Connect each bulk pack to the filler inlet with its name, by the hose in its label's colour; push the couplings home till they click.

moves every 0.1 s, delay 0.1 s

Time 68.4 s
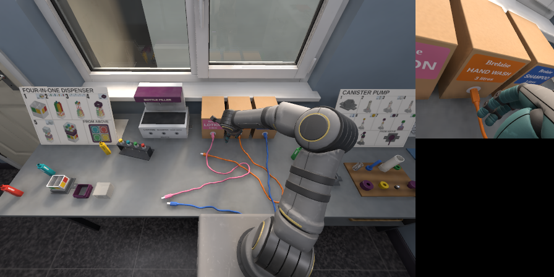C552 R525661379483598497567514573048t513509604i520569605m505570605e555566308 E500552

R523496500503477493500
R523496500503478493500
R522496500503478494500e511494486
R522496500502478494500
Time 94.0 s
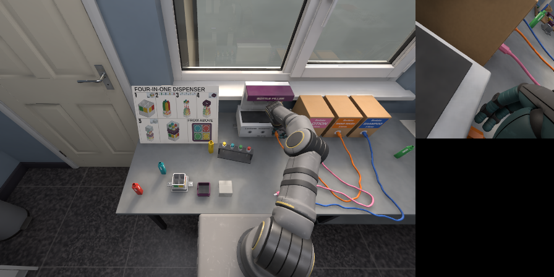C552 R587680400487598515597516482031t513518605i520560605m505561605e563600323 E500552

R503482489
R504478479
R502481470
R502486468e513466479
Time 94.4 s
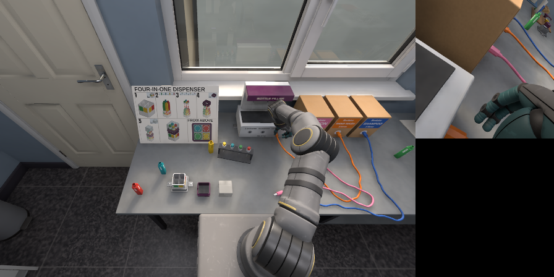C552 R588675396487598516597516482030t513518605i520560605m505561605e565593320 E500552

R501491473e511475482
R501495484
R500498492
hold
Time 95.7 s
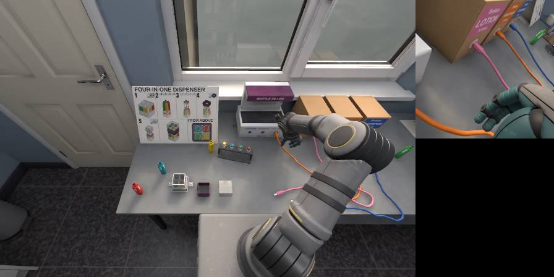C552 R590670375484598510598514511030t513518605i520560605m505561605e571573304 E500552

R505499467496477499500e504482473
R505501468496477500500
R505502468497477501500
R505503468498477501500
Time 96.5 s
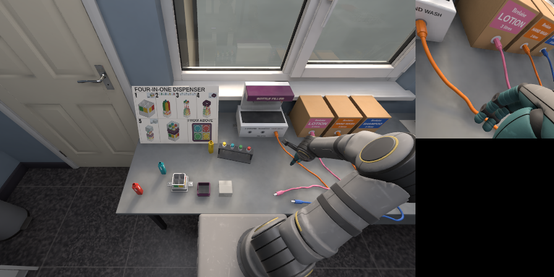C552 R594671352483599495579516560030t513518605i520560605m505561605e573562288 E500552

R505507466503477501500e509497472
R504508465504477501500
R504508465505477501500
R504508465506477501500
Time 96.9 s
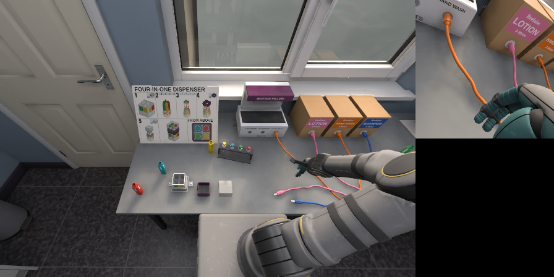C552 R596674339484599495557513581030t513518605i520560605m505561605e578561274 E500552

R505507466507477501500
R505507467508477500500
R505507466507477500500
R505507466507477499500e505511468
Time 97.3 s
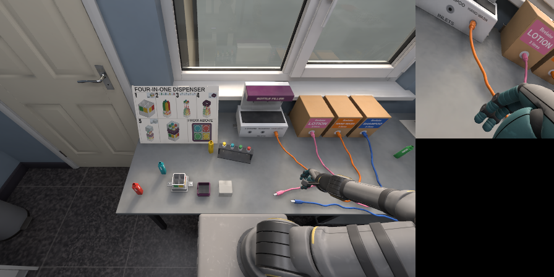C551 R597676328484599500532506595030t513518605i520560605m505561605e584567257 E500552

R505507468506477499500e501506479
R504506472505480499500e500503489
R503505478503484499500e500501496
R502503486e499499501
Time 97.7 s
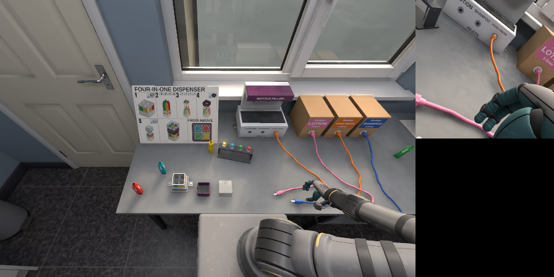C551 R599678319485599502510499599030t513518605i520560605m505561605e584569252 E500552

R501501494500495500500
R500500499
hold
hold
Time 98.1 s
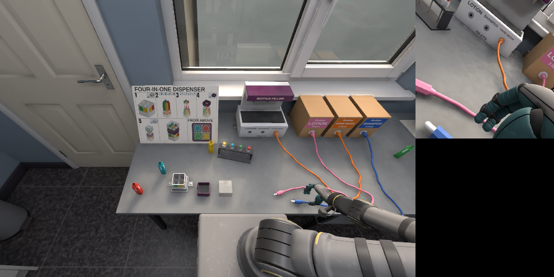C551 R599679316486599502504499600030t513518605i520560605m505561605e584568252 E500552

hold
hold
R501500502
hold
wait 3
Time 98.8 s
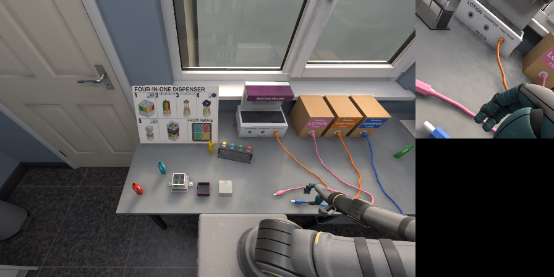C551 R599679317486599502504499600030t513518605i520560605m505561605e584568253 E500552

R494508500500501500500
R489516499501502500500
R487523499501503500500
R490523499
R494521500
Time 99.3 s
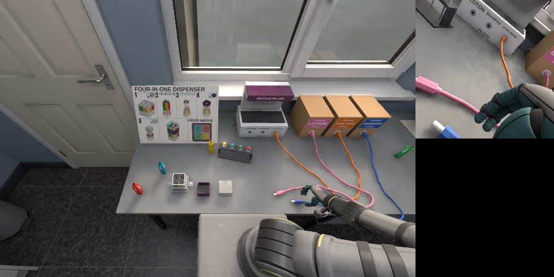C551 R597683316486599503506498600030t513518605i520560605m505561605e587572249 E500552

R497518500
R499512500
hold
hold
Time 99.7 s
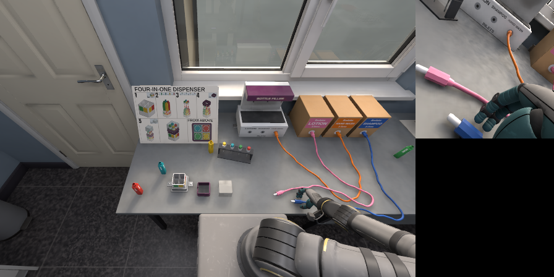C551 R595690316486599503507498600030t513518605i520560605m505561605e590579247 E500552

hold
Rt500506500i500495500m500496500
hold
Ri500495500m500496500
R500501501t499505500i500495500m500496501
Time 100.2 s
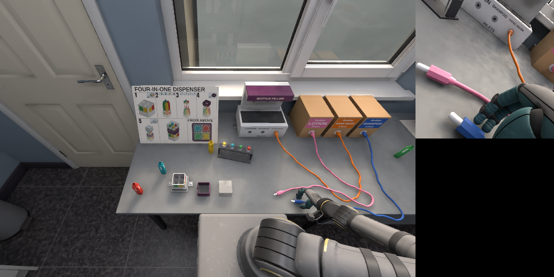C551 R595690316486599503507498600024t513521605i520557605m505558605e590579247 E500552

Rt499504500i500495500m500496501
Rt500505500i500494500m500496500
Rt500505500i500494500m500495500
Rt500500499i500499500m500495500
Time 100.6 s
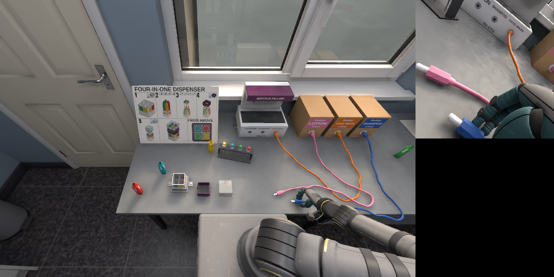C551 R595690316486599503507498600016t512525605i520552606m505555605e590579246 E500552

Rt500500499m500495500
Ri499500499m500495500
Rt501511498i499493498m500498499
Rt502520494i498488497m500495497
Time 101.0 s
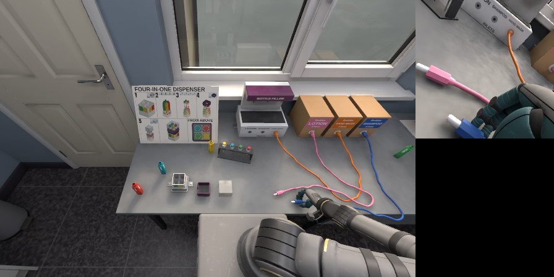C551 R595690316486599503507498600014t512524605i520552606m505550605e590579246 E500552

Rt503526490i498486495m499492495
Ri497486495
Rm499491496
hold
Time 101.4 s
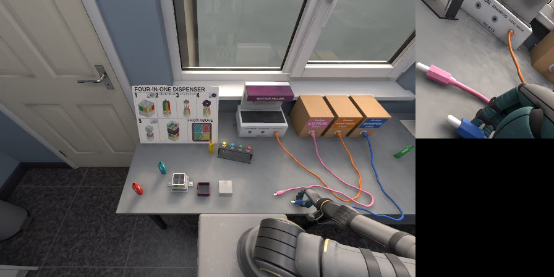C551 R595690316486599503507498600010t512528604i521550606m505550604e591580246 E500552

hold
R500484504494504497500
R498468509490508495500
R494456518487510492500
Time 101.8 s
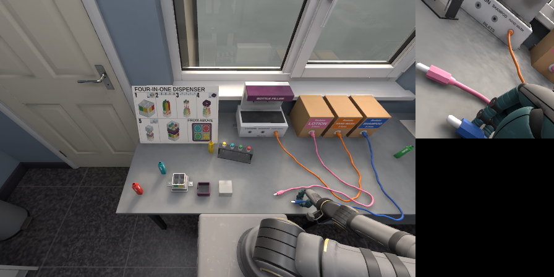C551 R595689316486599502508499600010t512528604i520551606m505550605e590578247 E500552

R491454525488511490500
R489456530490511488500
R488458532493511487500
R488463534496512487500e452469534
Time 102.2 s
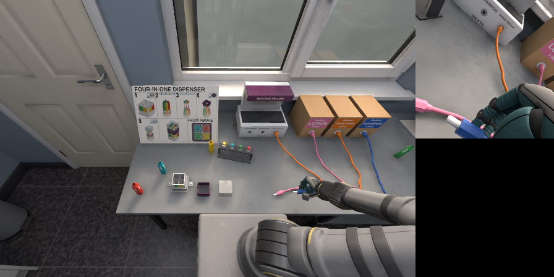C551 R593672324498599488523512597010t512528604i520551606m505550605e572556263 E500552

R488467535499513489500e457477529
R487473537502515493500e469486524
R486478539505517496500e483494518
R485486542506519501500
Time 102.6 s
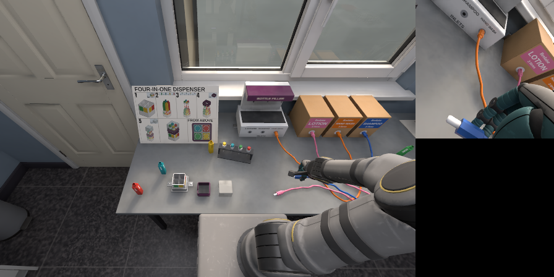C552 R590662334508599486537510592010t512528604i520551606m505550605e562551271 E500552

R485492544507521504500
R484497546508523507500
R484500547508524508500
R483504547508525508500
